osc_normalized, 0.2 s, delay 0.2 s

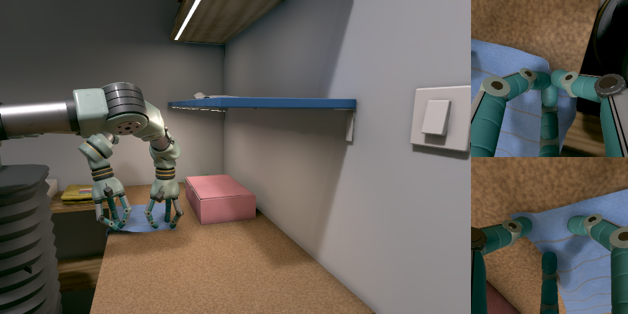R 533 16 16, -3 5 -100, -60 80 5, 43, tips 0 -29 146, 26 14 146, -26 15 147. L 393 30 23, 19 -19 -96, -85 -53 -7, 0, tips 0 10 143, 5 -4 142, -5 -3 142. Base. Camera 355 -887 385, 42 89 -17, 90 -43 1

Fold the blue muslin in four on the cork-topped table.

[-0.007, -0.002, -0.001, -0.012, -0.009, 0.030, 0.31, 0.000, 0.000, 0.000, 0.000, 0.000, 0.000, 0.000, 0.000, 0.000, 0.000, 0.000, 0.000, 0.000, 0.000, 0.000, 0.90, 0.000, 0.000, 0.000, 0.000, 0.000, 0.000, 0.000, 0.000, 0.000, 0.000, 0.000, 0.000]
